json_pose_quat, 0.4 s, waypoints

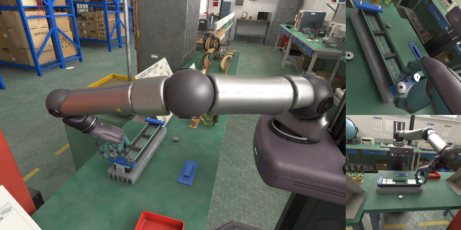R 592 129 916, 0 1 -100, -81 -59 -1, 38, tips 15 20 124, 23 73 125, 6 74 125, -10 40 66, -22 39 59. Base. Camera 258 587 1376, 24 -84 -49, -95 -30 4
{"arm": {"position": [0.592, 0.129, 0.916], "rotation": [0.005, -0.891, 0.455, 0.000], "gripper": 0.038, "thumb": [0.015, 0.020, 0.124], "index": [0.023, 0.073, 0.125], "middle": [0.006, 0.074, 0.125], "ring": [-0.010, 0.040, 0.066], "little": [-0.022, 0.039, 0.059]}, "base": [0.000, 0.000, 0.000]}

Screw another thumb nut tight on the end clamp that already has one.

{"arm": {"position": [0.591, 0.129, 0.917], "rotation": [-0.001, -1.000, -0.010, -0.001], "index": [0.023, 0.074, 0.125], "middle": [0.006, 0.073, 0.125], "little": [-0.021, 0.039, 0.060]}}
